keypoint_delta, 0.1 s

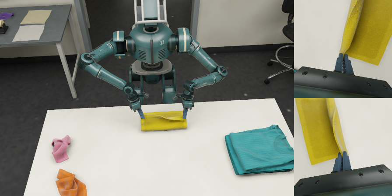R -82 1377 1196, 35 88 -31, 2 -34 -94, 3. L 182 1393 1202, -13 93 -35, -4 35 94, 4. Base. Camera 2281, -3 71 70, 100 4 0

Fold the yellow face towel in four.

R499511524500495482500495491 L499509523500495482500495491
